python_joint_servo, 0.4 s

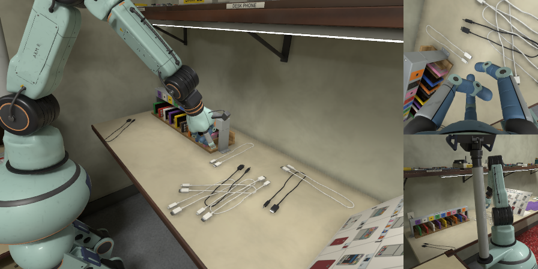R joints 39 20 113 48 28 98, 450 -276 147, 45 0 -89, -89 -7 -45, 27, tips 0 29 102, 15 9 146, -15 9 147. Torso joints 287. Base. Camera 2 -806 536, 54 70 -46, 80 -60 1
arm.servo_j([0.674, 0.349, 1.974, 0.844, 0.485, 1.703])
arm.gripper.move(0.027)
arm.move_thumb(0.000, 0.029, 0.102)
arm.move_index(0.015, 0.009, 0.146)
arm.move_middle(-0.015, 0.009, 0.147)
torso.move(0.287)
base.move(0.000, 0.000, 0.000)

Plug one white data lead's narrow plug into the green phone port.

arm.servo_j([0.581, 0.434, 2.005, 1.042, 0.369, 1.571])
arm.gripper.move(0.026)
